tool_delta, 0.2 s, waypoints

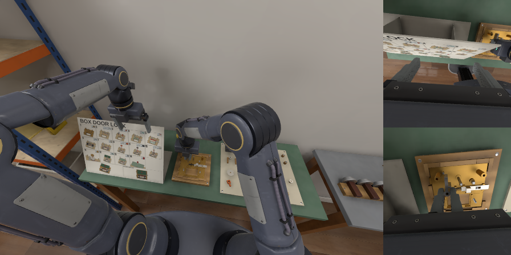R -19 651 380, 0 100 0, 99 0 -14, 12. L -233 437 391, 0 100 0, 99 0 -14, 110. Base. Camera 1589, 0 74 67, 100 0 0

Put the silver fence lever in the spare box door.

R500500501500500500494 L500500500500500500500 B500500500
